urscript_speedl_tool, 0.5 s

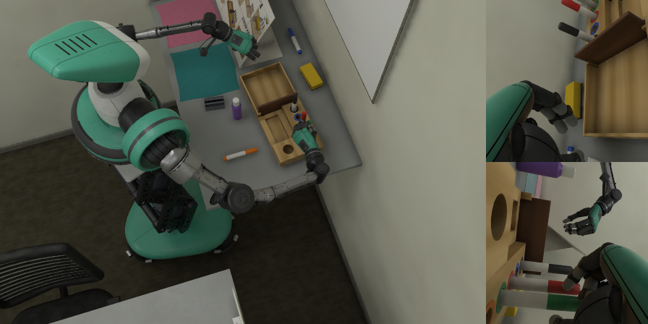R 175 1642 860, 35 39 85, -83 -29 47, 19, tips 14 23 124, 15 71 125, 7 43 73, -10 39 63, -21 38 58. L -37 1610 1167, 35 89 28, -80 12 59, 27, tips 15 -26 124, 24 -68 126, 6 -67 125, -10 -40 66, -21 -39 60. Base. Camera 1761, -4 92 40, 100 4 0

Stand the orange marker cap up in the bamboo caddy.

speedl(in_tool([-0.009, 0.004, -0.017, 0.00, 0.00, 0.00]), a=5) # right
rq_move(203) # right
set_thumb([0.000, 0.000, 0.000]) # right
set_index([0.000, 0.000, 0.000]) # right
set_middle([0.000, 0.000, 0.000]) # right
set_ring([0.000, 0.002, 0.004]) # right
set_little([-0.001, 0.001, 0.003]) # right
speedl(in_tool([0.000, 0.000, 0.000, 0.00, 0.00, 0.00]), a=5) # left
rq_move(185) # left
set_thumb([0.000, 0.000, 0.000]) # left
set_index([0.000, 0.000, 0.000]) # left
set_middle([0.000, 0.000, 0.000]) # left
set_ring([0.000, 0.000, 0.000]) # left
set_little([0.000, 0.000, 0.000]) # left
set_base([0.000, 0.000, 0.000])
